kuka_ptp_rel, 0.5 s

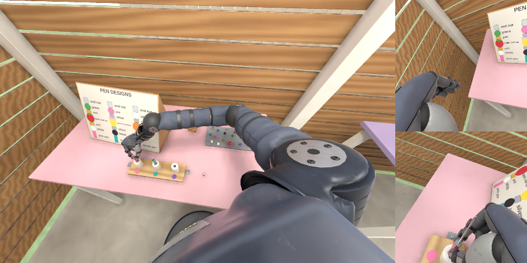R joints 58 29 -76 99 60 -50 33, 500 38 92, -20 26 -95, 76 64 1, 1, tips 17 34 124, 17 55 126, 7 45 62, -10 43 56, -22 41 51. L joints 102 76 -60 116 87 -98 38, 445 354 442, 0 0 -100, -100 0 0, 96, tips 15 12 123, 21 -106 124, 4 -106 125, -13 -107 122, -28 -104 102. Torso joints 721. Base. Head -34 52. Camera 113 -42 625, 51 -35 -79, -56 -83 0

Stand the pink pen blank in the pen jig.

R: PTP_REL {A1 -0.45, A2 -0.08, A3 -0.18, A4 -0.39, A5 -0.30, A6 0.49, A7 -0.24}
R: GRIP(1.5)
R: SET_thumb({thumb_x -2.8, thumb_y -16.8, thumb_z 5.1})
R: SET_index({index_x -1.9, index_y 16.3, index_z 5.9})
